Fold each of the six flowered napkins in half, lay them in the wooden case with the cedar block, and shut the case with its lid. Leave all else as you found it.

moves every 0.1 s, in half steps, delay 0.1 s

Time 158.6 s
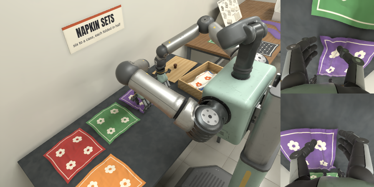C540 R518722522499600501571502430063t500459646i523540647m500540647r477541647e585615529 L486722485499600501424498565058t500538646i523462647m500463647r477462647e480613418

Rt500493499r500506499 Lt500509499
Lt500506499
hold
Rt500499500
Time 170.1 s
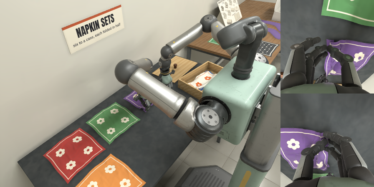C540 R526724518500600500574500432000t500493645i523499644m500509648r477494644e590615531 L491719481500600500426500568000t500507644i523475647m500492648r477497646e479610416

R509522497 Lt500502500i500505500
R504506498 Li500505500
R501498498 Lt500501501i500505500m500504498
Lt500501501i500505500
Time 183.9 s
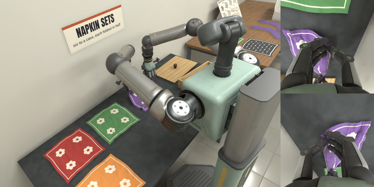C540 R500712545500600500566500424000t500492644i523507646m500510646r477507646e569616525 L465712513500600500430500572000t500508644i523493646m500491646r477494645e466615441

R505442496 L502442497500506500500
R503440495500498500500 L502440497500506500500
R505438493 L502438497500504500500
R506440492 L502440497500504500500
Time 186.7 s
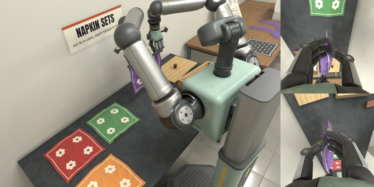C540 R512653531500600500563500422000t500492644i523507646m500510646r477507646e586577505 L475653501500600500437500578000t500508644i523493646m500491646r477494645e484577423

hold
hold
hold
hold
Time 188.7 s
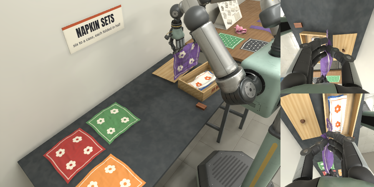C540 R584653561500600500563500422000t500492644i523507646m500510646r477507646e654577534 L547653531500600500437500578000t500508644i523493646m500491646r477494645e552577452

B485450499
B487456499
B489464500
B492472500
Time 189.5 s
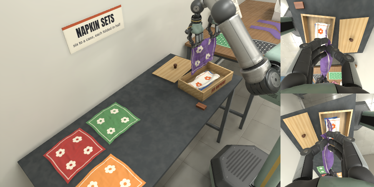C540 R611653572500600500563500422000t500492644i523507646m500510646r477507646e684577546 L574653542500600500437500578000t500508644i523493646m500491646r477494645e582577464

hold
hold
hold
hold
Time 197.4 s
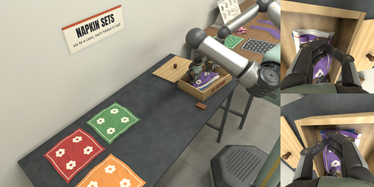C540 R614720572489598514562518423000t500492644i523507646m500510646r477507646e684608571 L576720541489598514438483577000t500508644i523493646m500491646r477494645e559608473

hold
Lt500516501
Lt500516501
Lt500512500
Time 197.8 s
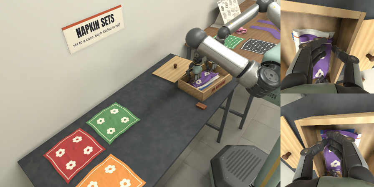C540 R614720572489598514562518423000t500492644i523507646m500510646r477507646e684608571 L576720541489598514438483577012t500521645i523491646m500491646r477491646e559608473

hold
hold
Lt500506500
R501498498 Lt500508500
Lt500509500
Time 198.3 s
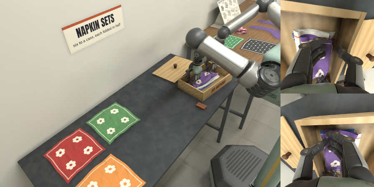C540 R614720572489598514562518423000t500492644i523507646m500510646r477507646e684608571 L576720541489599514438483577023t500531645i523491647m500491646r477491646e559608473

Lt500509500
Lt500506500
Rt500491501i500503501m500500501r500503501 Lt500503501
Rt500484501 Lt500498501
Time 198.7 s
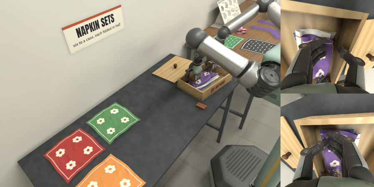C540 R614720572489598514562518423000t500492644i523507646m500510646r477507646e684608571 L576720541489598514438483577028t500537644i523491647m500491646r477491646e559608473

Rt500484501 Lt500494501
Rt500483500 Lt500490501
Rt500486500 Lt500495500
Lt500500499
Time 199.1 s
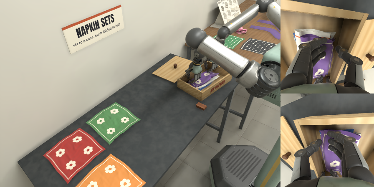C540 R614720572489598514562518423017t500475645i523509647m500510647r477509647e684608571 L576720541489598514438483577023t500531646i523491647m500491646r477491646e560608473

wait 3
Lt500501500
hold
hold
R501484498498500499500 L501484498e509488501
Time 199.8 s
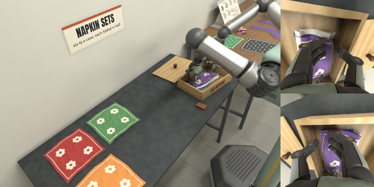C540 R614720572489598514562518423025t500467645i523509647m500510647r477509647e684608571 L576720541489598514438483577024t500532645i523491647m500491646r477491646e559608473

R501468498497500498500 L502468497498500499500
R502452497497500498500 L502452497495500497500
R502442497495500497500 L501442498493500495500
R501438496492500494500e501468484 L500438497492500494500
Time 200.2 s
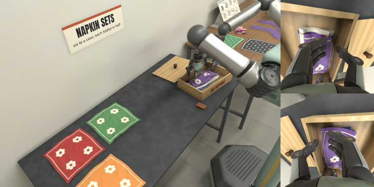C540 R614713571490599511562515423025t500467645i523509647m500510647r477509647e685605570 L576712541491599511438485577024t500533645i523491647m500491646r477491646e561604472

R498436496491500491500 L499436494490500493500
R496436495490500490500 L495438494490500490500
R497440493489500492500 L493442493490500490500
R497450493490500493500 L495450494490500493500
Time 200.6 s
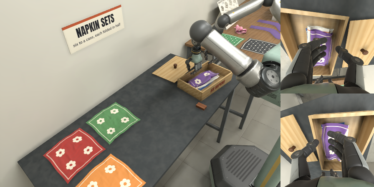C540 R614701571496600505562507422025t500467645i523509647m500510647r477509647e686598567 L576701540496600505437493578024t500533645i523491647m500491646r477491646e563598469

R496462495495500494500 L497462493493500495500
R500480497498500496500 L499478494497500498500
R500494497498500499500
hold
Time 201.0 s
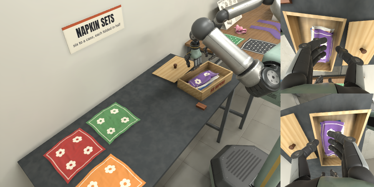C540 R613693570500600500563501422025t500467645i523509647m500510647r477509647e685595564 L575693539500600500437500578024t500533645i523491647m500491646r477491646e564595468

hold
hold
hold
B500502500
B500505501
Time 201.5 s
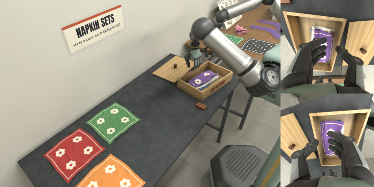C540 R613693570500600500563500422025t500467645i523509647m500510647r477509647e685595564 L575693539500600500437500578024t500533645i523491647m500491646r477491646e564595468

B499510501
B498516501
B498522502
B498527503
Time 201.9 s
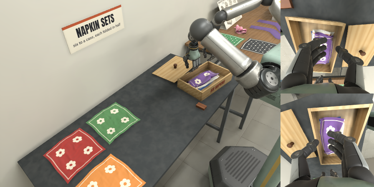C540 R609693567500600500563500422025t500467645i523509647m500510647r477509647e682595561 L571693536500600500437500578024t500533645i523491647m500491646r477491646e561595465

B497532503
R500498497 B496536503
B496541504
B495545505
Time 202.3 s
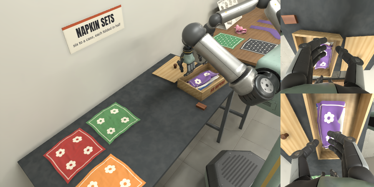C540 R597693556500600500564500423025t500467645i523509647m500510647r477509647e671595552 L560693524500600500436500577024t500533645i523491647m500491646r477491646e551595454

L500498497 B495550505
B494554505
B494557506
B494560506
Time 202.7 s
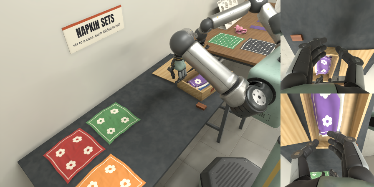C540 R580693538500600500565500424025t500467645i523509647m500510647r477509647e654595537 L542693506500600500435500576024t500533645i523491647m500491646r477491646e536595437

B494564507
B493566507
B493568507
B493571507
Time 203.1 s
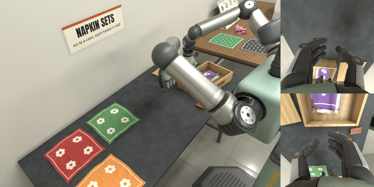C540 R558693516500600500566500425025t500467645i523509647m500510647r477509647e633595517 L521693484500600500433500575024t500533645i523491647m500491646r477491646e517595415

B493571507
B492573507
B492573507
B492575507
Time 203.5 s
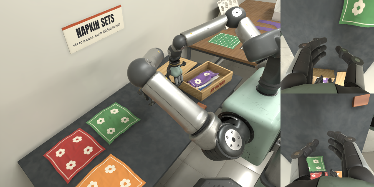C540 R534693492500600500568500427025t500467645i523509647m500510647r477509647e609595494 L498693458500600500432500573024t500533645i523491647m500491646r477491646e495595389

B493574507
B493573507
B493572508
B492571507
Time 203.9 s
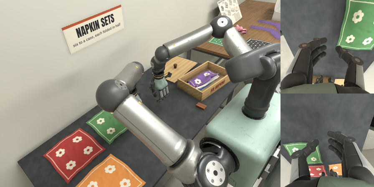C540 R510693465500600500570500428025t500467645i523509647m500510647r477509647e585595469 L474693431500600500430500572024t500533645i523491647m500491646r477491646e474595362

B493569507
B493567507
B493566507
B494562506
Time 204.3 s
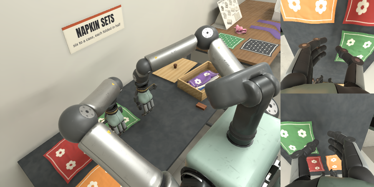C540 R488693440500600500571500430025t500467645i523509647m500510647r477509647e563595446 L454693406500600500429500570024t500533645i523491647m500491646r477491646e454595336

B494558506
B494554505
B495552505
B496548504
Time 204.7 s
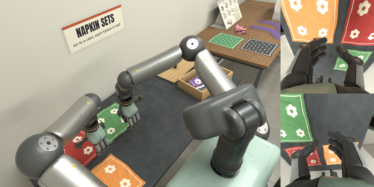C540 R470693419500600500572500431025t500467645i523509647m500510647r477509647e544595425 L436693384500600500428500569024t500533645i523491647m500491646r477491646e437595314

B496544505
B496538504
B496533503
B497529503
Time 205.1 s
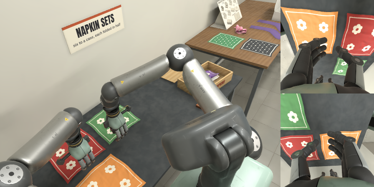C540 R457693403500600500573500432025t500467645i523509647m500510647r477509647e531595410 L423693368500600500427500568024t500533645i523491647m500491646r477491646e425595297

B498524502
B498519502
B499513501
B499508501
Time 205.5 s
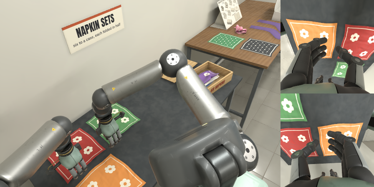C540 R451693396500600500574500432025t500467645i523509647m500510647r477509647e523595401 L418693360500600500426500568024t500533645i523491647m500491646r477491646e418595288

hold
hold
hold
hold
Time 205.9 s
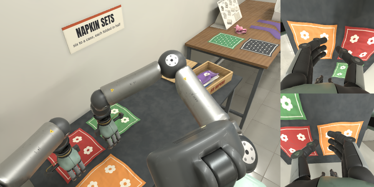C540 R450693394500600500574500432025t500467645i523509647m500510647r477509647e522595399 L417693358500600500426500567024t500533645i523491647m500491646r477491646e417595286

hold
Lt500505500
Lt500513500
hold
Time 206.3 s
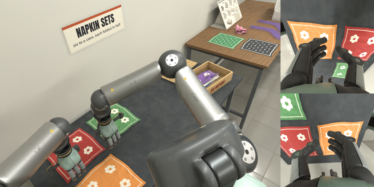C540 R450693394500600500574500432025t500467645i523509647m500510647r477509647e522595399 L417693358500600500426500567026t500535645i523491647m500491646r477491646e417595286

hold
Lt500505500
hold
hold
hold
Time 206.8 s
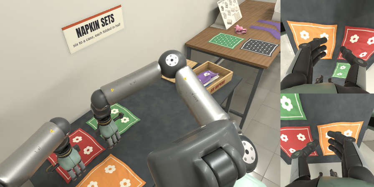C540 R450693394500600500574500432025t500467645i523509647m500510647r477509647e522595399 L417693358500600500426500567037t500546645i523491647m500491646r477491646e417595286

hold
hold
hold
L503498500
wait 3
Rt500487500
hold
hold
